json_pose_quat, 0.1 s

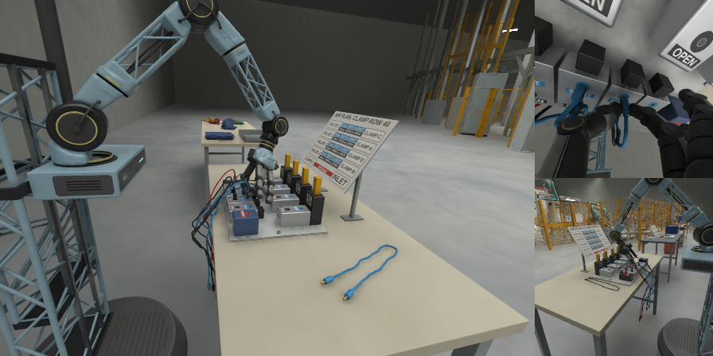R 570 38 949, -42 -30 -86, 44 -89 9, 5, tips 0 -14 175, 30 95 176, 0 15 177, -30 107 171. Base. Camera 417 -839 1309, 24 92 -32, 97 -23 5
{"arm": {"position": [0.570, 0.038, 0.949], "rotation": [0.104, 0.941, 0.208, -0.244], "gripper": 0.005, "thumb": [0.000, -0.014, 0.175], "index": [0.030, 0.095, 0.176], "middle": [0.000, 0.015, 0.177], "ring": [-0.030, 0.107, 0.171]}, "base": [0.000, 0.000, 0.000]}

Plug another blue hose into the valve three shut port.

{"arm": {"position": [0.570, 0.038, 0.937], "rotation": [0.111, 0.940, 0.209, -0.244], "gripper": 0.000, "thumb": [0.000, 0.015, 0.158], "index": [0.030, 0.094, 0.176], "middle": [0.000, -0.032, 0.148], "ring": [-0.030, 0.107, 0.170]}}
